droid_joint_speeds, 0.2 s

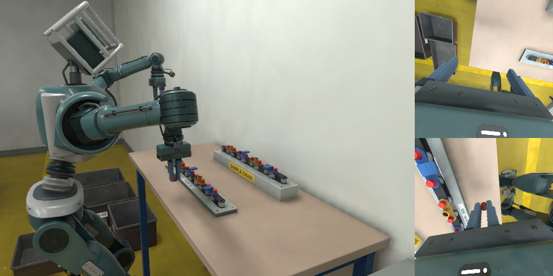R joints 112 54 -117 136 -88 75 -14, 312 -191 926, 0 -1 -100, -100 -5 0, 13. L joints 128 64 -104 96 109 -108 32, 421 365 1129, 0 0 -100, 0 -100 0, 110. Torso joints 372. Base. Camera 2 -1126 1316, 41 88 -25, 91 -42 0

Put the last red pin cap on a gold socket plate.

[-0.11, -0.81, 0.31, -0.48, 0.27, -0.04, 0.35, 1.00, 0.00, 0.00, 0.00, 0.00, 0.00, 0.00, 0.00, 0.00, 0.001, 0.000, 0.000, 0.00]
